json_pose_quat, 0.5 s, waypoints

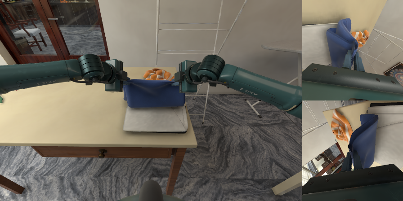R 606 -103 338, 69 32 -65, -69 0 -73, 8. L 610 104 341, 70 -32 -64, 68 0 73, 9. Base. Head 0 40. Camera 114 0 650, 76 0 -64, 0 -100 0
{"right": {"position": [0.606, -0.103, 0.338], "rotation": [0.381, -0.686, 0.596, -0.171], "gripper": 0.008}, "left": {"position": [0.610, 0.104, 0.341], "rotation": [0.383, 0.686, 0.593, 0.177], "gripper": 0.009}, "base": [0.000, 0.000, 0.000], "head": [-0.001, 0.700]}

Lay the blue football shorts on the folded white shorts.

{"right": {"position": [0.521, -0.102, 0.250], "rotation": [0.393, -0.686, 0.586, -0.177], "gripper": 0.005}, "left": {"position": [0.527, 0.104, 0.252], "rotation": [0.393, 0.686, 0.585, 0.185], "gripper": 0.005}, "head": [0.001, 0.700]}
